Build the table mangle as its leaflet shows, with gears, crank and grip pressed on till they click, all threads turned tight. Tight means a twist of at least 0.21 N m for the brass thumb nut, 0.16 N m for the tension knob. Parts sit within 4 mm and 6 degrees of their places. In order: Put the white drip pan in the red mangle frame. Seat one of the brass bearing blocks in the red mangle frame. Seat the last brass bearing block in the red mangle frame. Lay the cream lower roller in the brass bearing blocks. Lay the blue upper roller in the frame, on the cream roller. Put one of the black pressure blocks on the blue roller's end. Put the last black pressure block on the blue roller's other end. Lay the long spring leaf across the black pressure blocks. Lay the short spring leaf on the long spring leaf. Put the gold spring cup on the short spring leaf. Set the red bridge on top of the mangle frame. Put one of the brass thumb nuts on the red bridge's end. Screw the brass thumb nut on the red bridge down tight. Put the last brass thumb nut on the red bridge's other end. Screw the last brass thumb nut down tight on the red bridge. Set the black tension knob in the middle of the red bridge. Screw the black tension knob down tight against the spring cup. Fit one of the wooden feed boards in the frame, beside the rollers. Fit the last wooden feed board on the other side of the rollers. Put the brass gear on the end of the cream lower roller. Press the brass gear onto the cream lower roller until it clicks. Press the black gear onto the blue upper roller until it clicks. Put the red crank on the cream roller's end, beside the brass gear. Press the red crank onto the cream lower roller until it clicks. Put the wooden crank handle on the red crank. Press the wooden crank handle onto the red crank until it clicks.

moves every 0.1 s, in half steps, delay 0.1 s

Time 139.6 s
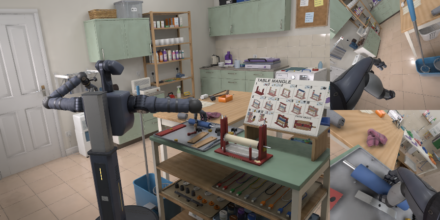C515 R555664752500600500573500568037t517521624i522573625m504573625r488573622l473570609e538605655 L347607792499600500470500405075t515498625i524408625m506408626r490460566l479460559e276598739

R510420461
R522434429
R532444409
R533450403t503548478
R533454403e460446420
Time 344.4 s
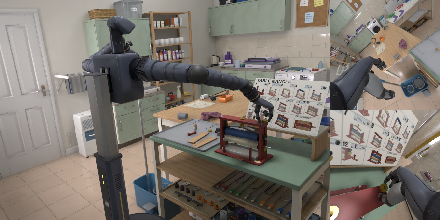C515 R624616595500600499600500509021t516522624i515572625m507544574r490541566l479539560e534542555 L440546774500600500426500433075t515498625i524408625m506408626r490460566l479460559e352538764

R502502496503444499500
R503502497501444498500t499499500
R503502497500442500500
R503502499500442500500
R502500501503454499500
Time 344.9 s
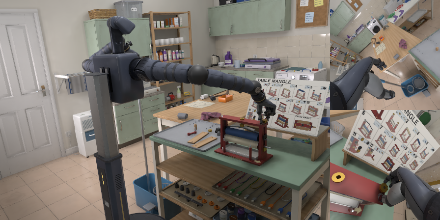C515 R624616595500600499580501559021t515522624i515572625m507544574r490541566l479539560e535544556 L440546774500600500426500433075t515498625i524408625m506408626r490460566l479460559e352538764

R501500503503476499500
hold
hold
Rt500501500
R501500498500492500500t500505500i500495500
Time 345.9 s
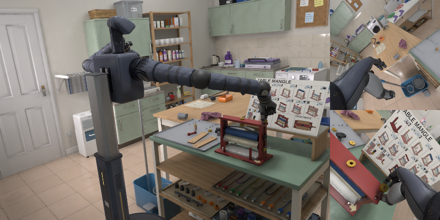C515 R625616595501600500556500583014t515526624i515568625m507544574r490541566l479539560e538549561 L441546774500600500426500433075t515498625i524408625m506408626r490460566l479460559e352538764

R498502499500558500500t501504499i500496499
R498502499500562500500t503510498i502489497m500500498r500500498l500501498
R500502500500560500500t504515495i503481494m500500497r500500497l501500497
R500502500500558500500t503516495i503479493m500500497l501501497
R499502502500558500500t504517495m500500497r500500497l501501497
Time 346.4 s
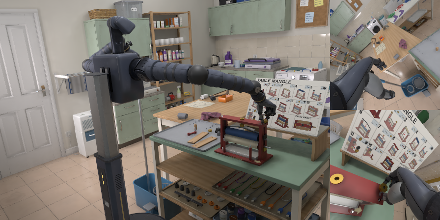C515 R625616595500600499588500548011t513529624i516566625m507544573r490541564l479539558e534543555 L441546774500600500426500433075t515498625i524408625m506408626r490460566l479460559e352538764

R499502502501562498500m500500497r500500497
R500500500501566498500m500500497l500500498
R500500500500570500500m500500497r500500497l500500498
R502500501498582499500
R502500501498592499500t502510497i502488497r500500499e531530539
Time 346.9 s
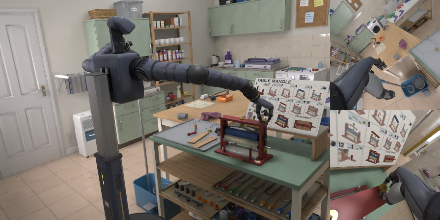C515 R625616595500600500600500491011t514529624i515566625m507544568r490541560l479540554e535543556 L441546774500600500426500433075t515498625i524408625m506408626r490460566l479460559e352538764

R502500501499596497500t500502500i500498500m500500501r500500501l500500501
R502500501498582499500t500499500i500501500
R500500500498548499500t501498500i500503500r500500501
R500502500498504499500t502497500i500504500m500500501
R501502498499456502500t502497500i500504500
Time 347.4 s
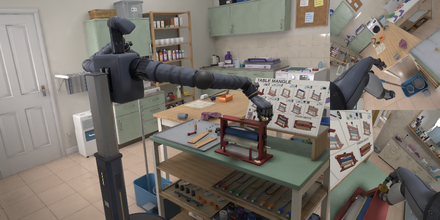C515 R625616595501600500570499428014t512527624i515567625m507544568r490541560l479540554e542551567 L441546774500600500426500433075t515498625i524408625m506408626r490460566l479460559e353538764

R499502497499422502500t502497500
R497502497500410500500t501497500
R499502497500412500500
R498502499500418500500t499497500
R500502500500426500500t498498500
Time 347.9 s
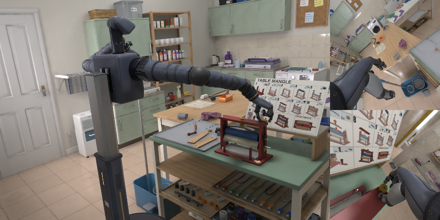C515 R625616595500600500599500483019t516524624i515571625m507544569r490541560l479540555e536544557 L440546774500600500426500433075t515498625i524408625m506408626r490460566l479460559e353538764

R501500498500450500500
R502500496500478500500t498499500
hold
hold
R500500500501488498500t500500501i500498500m499500506r500500505l500499505
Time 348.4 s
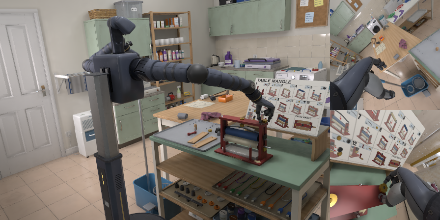C515 R625616595500600499598500521020t514522624i515571625m507544569r490541560l479540555e534542555 L441546774500600500426500433075t515498625i524408625m506408626r490460566l479460559e353538764

R500500500501480498500t501503501i500495500r500500506
Rt501504501i500495500
R501502498500500500500t501505500i500494500m500500501
Rt500506500i500494500
Rt500506500i500499500
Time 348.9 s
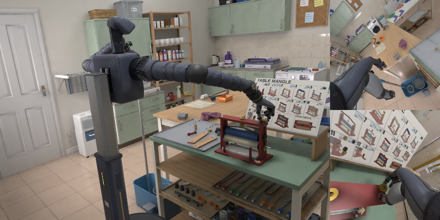C515 R625616595501600500596499528016t515525625i515567626m506544574r490541566l478539559e533541555 L440546774500600500426500433075t515498625i524408625m506408626r490460566l479460559e353538764

Rt500506499
Rt501510497i502488497
Rt503528489i505469487m500500497r500500497l501500498
Rt506542478i509455474
R500502500500506500500t507546474i510452470m500500497l501501497
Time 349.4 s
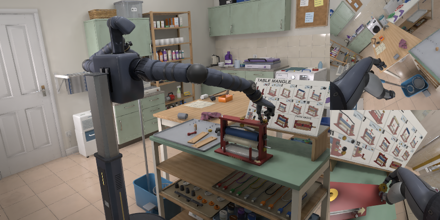C515 R625616595501600500596499528010t515529624i516565626m506544573r490541565l479539558e534542555 L441546774500600500426500433075t515498625i524408625m506408626r490460566l479460559e353538764

R499502502499526502500m500500497r500500497l501500497
R500502500500550500500m500500497
R502502501501566498500m500500497r499500497l500500498
R504500502500574500500i511451470m500500497r499500497l500500498
R504500500500570500500
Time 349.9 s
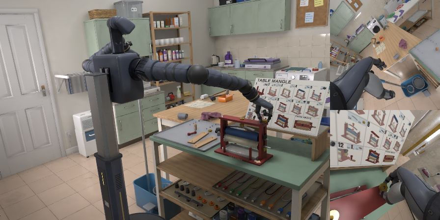C515 R624616595501600500599499490008t514532624i515566625m506544568r490540560l479539555e534543556 L440546774500600500426500433075t515498625i524408625m506408626r490460566l479460559e353538764

R504500500500556500500t508543476m500500497r500501497l500501498
R503500497500546500500
R502500496500542500500t512543475m500500497l500501498
R502500496499542502500
R502500496499542502500i510452470m500501498r500501499l500501499e520516530
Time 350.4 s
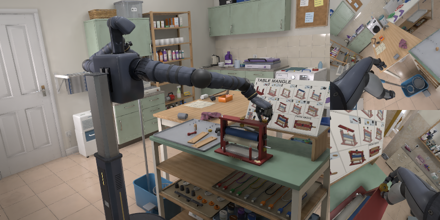C515 R624616595501600500584499445008t511532623i516566625m506544564r490541557l478541552e539548562 L440546774500600500426500433075t515498625i524408625m506408626r490460566l479460559e353538764

R502500496500542500500
R502500496500540500500
R502500496499540502500t513544475i510453471r500501499
R500500496499542502500
R499500497498542499500
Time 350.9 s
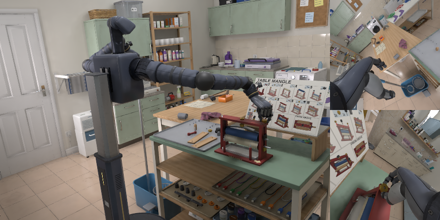C515 R625616595500600500558500418009t509531623i516565625m506545563r490542556l478541551e543553570 L441546774500600500426500433075t515498625i524408625m506408626r490460566l479460559e352538764

R499500497498540499500t516544474
R499500497500534500500
R497500497499524502500
R497498497499518502500t519544474i509453472
R497498497500516500500
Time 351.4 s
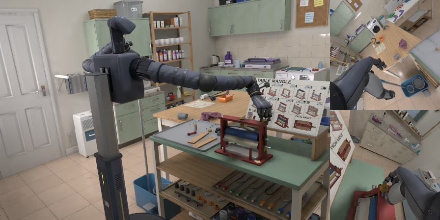C515 R625616595501600499532499405008t507532623i517565625m506545563r490543556l478541551e547557578 L441546774500600500426500433075t515498625i524408625m506408626r490460566l479460559e352538764

R497498497500514500500
R497498497502514501500t521544474i509453472
R497500497502516501500
R497500497500516500500
R497500497500514500500e509498515
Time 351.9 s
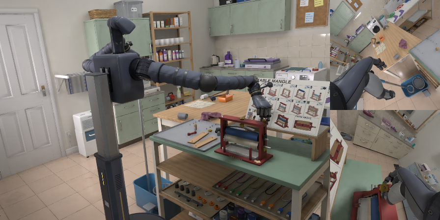C515 R625616595501600500519500402009t509531623i517565625m506545563r490543556l478541551e548558582 L441546774500600500426500433075t515498625i524408625m506408626r490460566l479460559e352538764

R499500497499514502500t520545473i510454473
R498500499500496500500
hold
hold
hold
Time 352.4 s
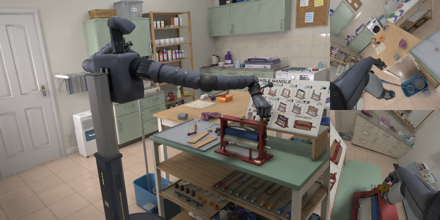C515 R625616595501600500519500402009t509531623i516565625m506545563r490543556l478541551e549557583 L441546774500600500426500433075t515498625i524408625m506408626r490460566l479460559e352538764

hold
Rt514530488i504470488
Rt503505499i501494499
Rt500499500i499501500
Rt500498500i499503500
R500500500500502500500t501498500i499504500
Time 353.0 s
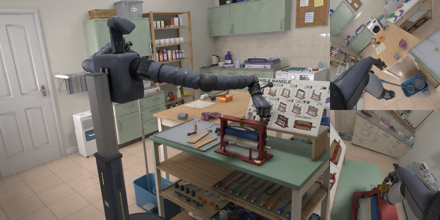C515 R625616595501600500518500402011t509529624i517566625m506545563r490543556l478541551e549557583 L441546774500600500426500433075t515498625i524408625m506408626r490460566l479460559e352538764

Rt502493500i500506500m500500502r500499501l500499501
Rt504491500i499506500m500499506r500497503l501498503
Rt506492500i499502500m500498507r500498506l501498505
Rt504497501i499499500m500499507r500499504l500500504
Rt502501501m500500506r500500503l500500503
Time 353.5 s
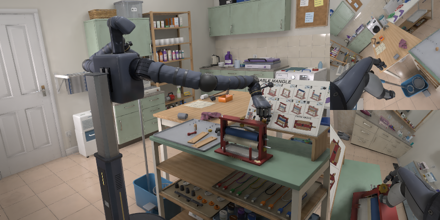C515 R625616595501600500517500402023t513520624i516573625m506544568r490540559l479539554e549557583 L441546774500600500426500433075t515498625i524408625m506408626r490460566l479460559e352538764

Rr500500502
Rt500502500r500500502l500500502
Rt500502500r500500502
R500492500t500501500i500501500r500500502l500500502
R500470500500498500500r500500502
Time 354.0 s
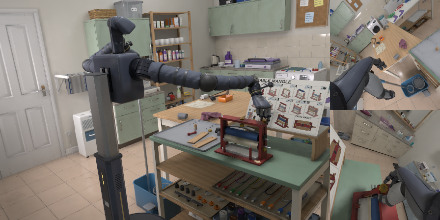C515 R625616595501600500518500402022t515521625i515572625m506543574r490540564l478540558e549557583 L441546774500600500426500433075t515498625i524408625m506408626r490460566l479460559e352538764

R494454513500492500500t500499500m500500501r500500502
R483458540498480499500
R472478571499470497500
R463502591498466499500
R457522599498466499500
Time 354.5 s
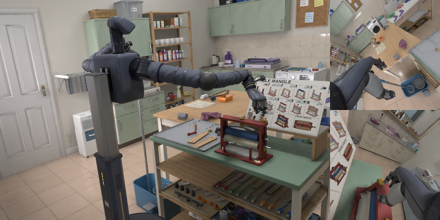C515 R621608606503600499534498406023t515520625i515573626m506543574r490540566l478540559e548555580 L441546774500600500426500433075t515498625i524408625m506408626r490460566l479460559e352538764

R457532601498466499500
R458536597498466499500
R456538597499466502500
R455540594499466502500
R457542595498466499500
